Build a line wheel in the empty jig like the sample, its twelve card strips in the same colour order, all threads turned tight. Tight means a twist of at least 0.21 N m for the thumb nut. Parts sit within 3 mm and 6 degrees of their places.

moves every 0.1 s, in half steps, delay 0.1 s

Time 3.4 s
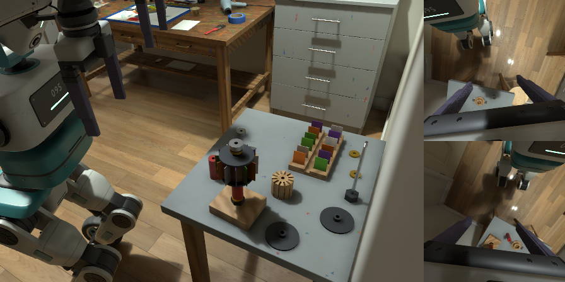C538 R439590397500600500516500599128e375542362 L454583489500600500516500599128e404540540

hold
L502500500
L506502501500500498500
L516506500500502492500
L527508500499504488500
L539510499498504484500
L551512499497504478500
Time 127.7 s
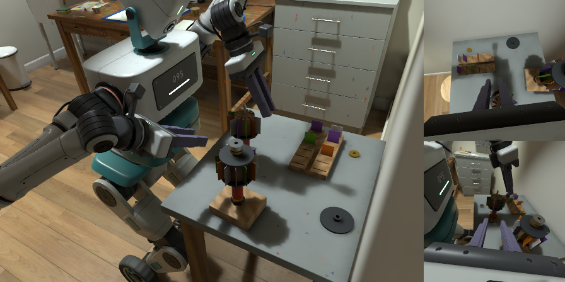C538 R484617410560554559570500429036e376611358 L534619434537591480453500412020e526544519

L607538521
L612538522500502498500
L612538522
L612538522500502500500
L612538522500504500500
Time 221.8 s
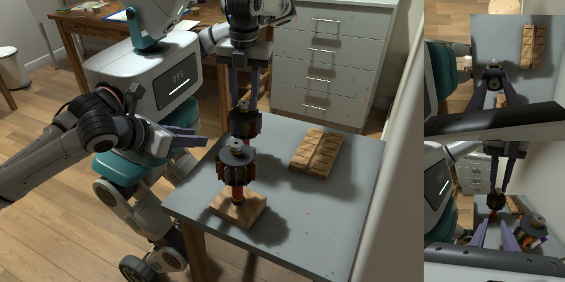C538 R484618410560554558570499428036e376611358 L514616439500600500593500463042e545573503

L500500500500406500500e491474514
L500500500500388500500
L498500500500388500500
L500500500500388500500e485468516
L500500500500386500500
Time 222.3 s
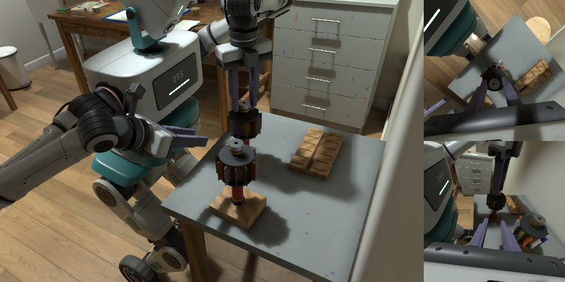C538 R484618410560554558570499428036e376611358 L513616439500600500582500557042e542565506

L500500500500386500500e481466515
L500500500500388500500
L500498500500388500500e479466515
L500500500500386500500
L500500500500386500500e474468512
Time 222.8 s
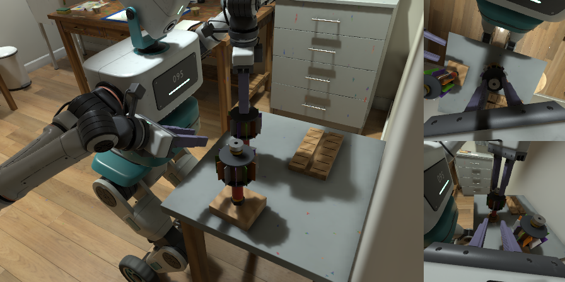C538 R484618410560554558570499428036e376611358 L513616439500600500489500599042e536556510

L500500500500388500500
L500498500498388500500e470466511
L500500500498386500500
L500500500500386500500e463466508
L500500498500388500500
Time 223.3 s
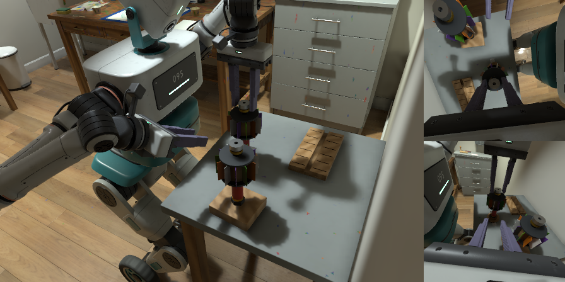C538 R484618410560554558570499428036e376611358 L514616439500600500407500538042e528547512

L500498498500388500500
L500500500500388500500e456468504
L500500500500388500500
L498500500500388500500e469482501
L500500500500388500500e490494500
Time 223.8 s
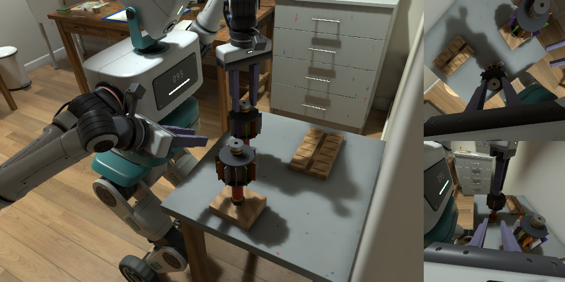C538 R484618410560554558570499428036e376612358 L513616439500600500422500437042e517540513

L500500500500386500500e500500500
L500500500500386500500e502500500
L500500502500388500500e500500500
L500500502502388500500e498500498
L500500500502386500500e496500499
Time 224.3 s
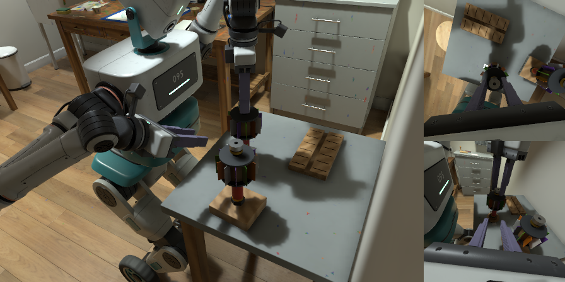C538 R484618410560554558570499428036e376612358 L513616439500600500517500402042e517539513

L500500498500386500500e492496500
L500500500500388500500
L500500502500388500500
L500500500500394500494
L500500500500434500500
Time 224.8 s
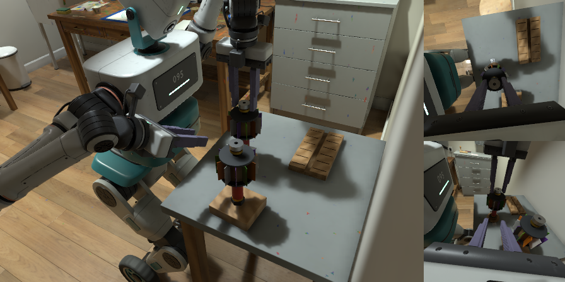C538 R484618410560554558570499428036e376612358 L513616439500600500594500466042e509535513

L500500498500478500500
L500500500500498500494
hold
L500500500500500500494
L500500500
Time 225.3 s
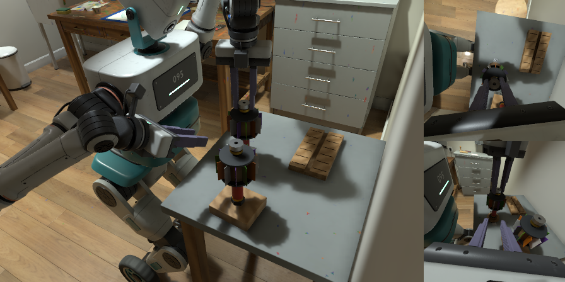C538 R484618410560554558570499428036e376612358 L513616439500600500597500476030e507535512

hold
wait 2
L500500500500546500500
L500500500500592500500
L500500500500608500504
L500500500500608500500
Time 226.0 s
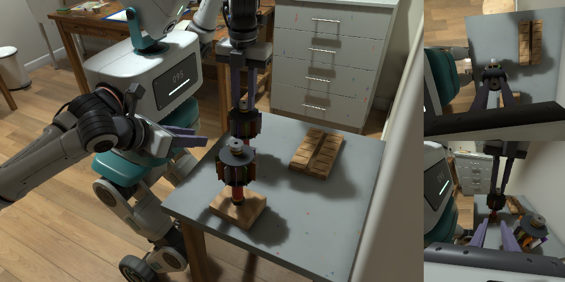C538 R484618410560554558570499428036e376612358 L513616439500600500578500437029e515538513

L500500500500610500500
L500500500500610502500
L500502500500608502500e540528497
L500502500500608502500
L498502500500610500500
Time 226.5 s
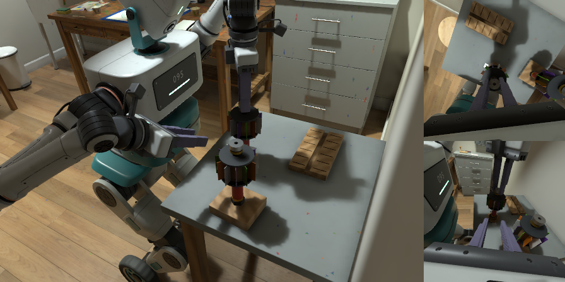C538 R484618410560554558570499428036e376611358 L514616439500600500486500401029e527546512

L500502500500610500500
L500502500500608502500
L500502500500608502500e527530492
L498502500500610500500
L498502500500610500500
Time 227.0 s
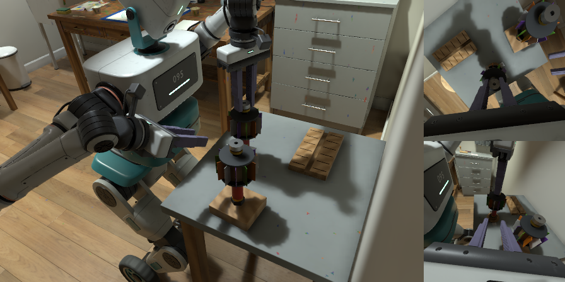C538 R484618410560554558570499428036e376612358 L514616439500600500408500462029e536555510

L500502502500608502500
L500502502500608502500
L500502500500610500500e518528488
L500502500500610500500
L500502500500608500500
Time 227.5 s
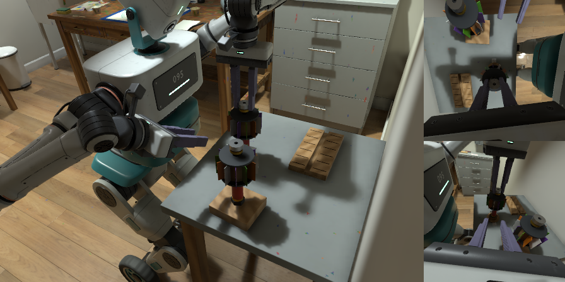C538 R484618410560554558570499428036e376611358 L513616439500600500420500560029e542564507

L500502500500602500500
L500502500500564500500
L500502500500522500500
hold
hold
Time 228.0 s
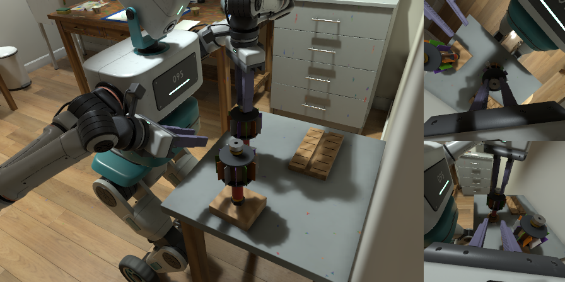C538 R484618410560554558570499428036e376611358 L514616439500600500467500594029e544569505

L500502500500550500500e495488503
L500502500500598500500e493486506
L500502500500614500500e498498500
L500502500500616500500e500500500
L500502500500618500500e502502498
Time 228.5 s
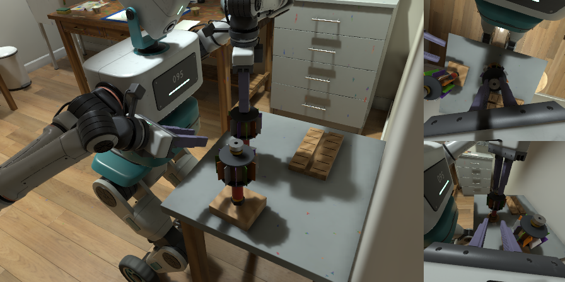C538 R484618410560554558570499428036e376612358 L514616439500600500534500594029e543567506

L500502500500618500500e500500500
L500502500500618500500
L500500500500612500500e508520490
L500500500500572500500
L498500500500528500504
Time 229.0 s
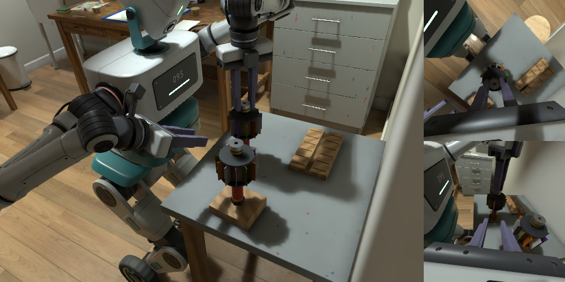C538 R484618410560554558570499428036e376612358 L514616439500600500598500521032e544570504

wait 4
L500500500500502500500
hold
hold
L500500500500502500521
hold
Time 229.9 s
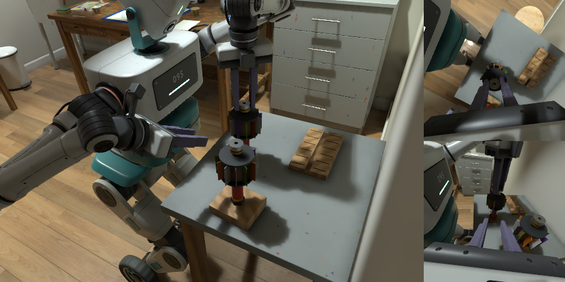C538 R484618410560554558570499428036e376612358 L513616439500600500599500515031e544570504

hold
hold
hold
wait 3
L500482500
L500462502e485472505
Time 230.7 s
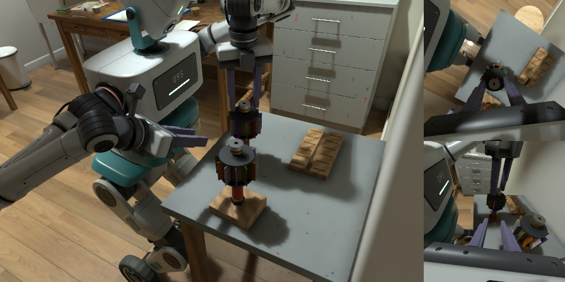C538 R484618410560554558570499428036e376612358 L514616439500600500599500515052e544569504

L503444512e480456519
L508434525e483460526
L515446548e491468549
L521464567e498476572
L524472579e505490577
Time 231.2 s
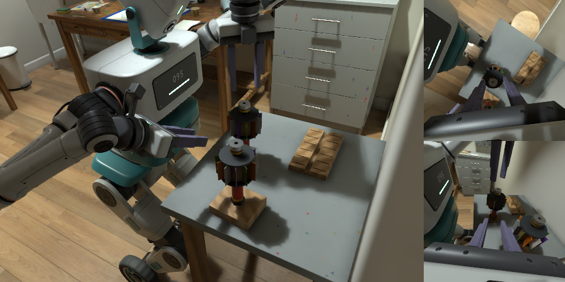C538 R484618410560554558570499428036e376612358 L516602446500600500599500515052e541560515

L521476577e510502570
L518482562e508506554
L514486542e504504536
L507492521
hold
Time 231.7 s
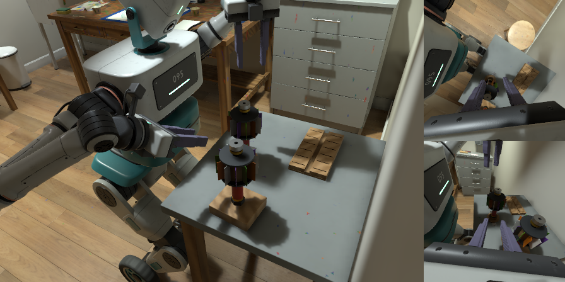C538 R484618410560554558570499428036e376611358 L521596463500600500599500515052e542560528

hold
hold
hold
hold
hold
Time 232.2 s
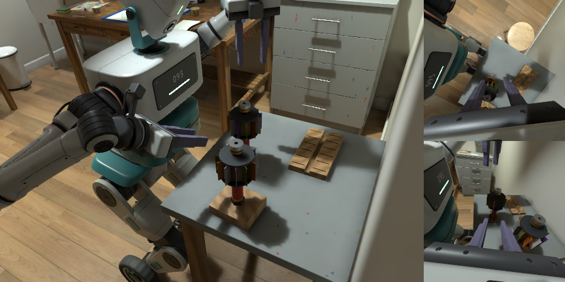C538 R484618410560554558570499428036e376611358 L521596463500600500599500515052e542560528

hold
hold
hold
hold
hold
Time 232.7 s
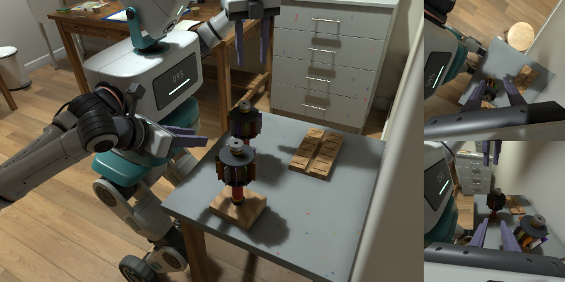C538 R484618410560554558570499428036e376611358 L521596463500600500599500515052e542560528

done
